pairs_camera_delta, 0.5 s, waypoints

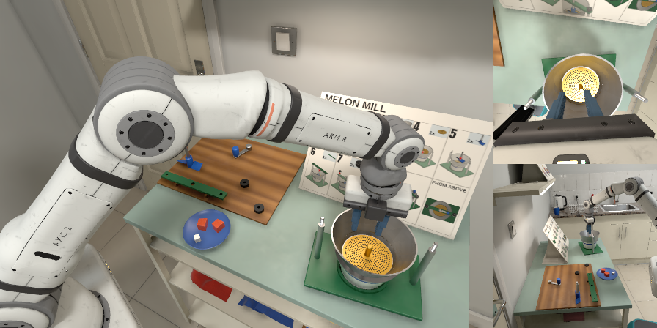R 252 131 621, 9 74 67, 94 15 -30, 36. Base. Camera 693, -8 -74 -66

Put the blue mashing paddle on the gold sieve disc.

position x=-126 y=-113 z=+81 rotation rx=+0.1 ry=+1.1 rz=+1.3 | base forward=+0 left=+0 turn_left=+0.0
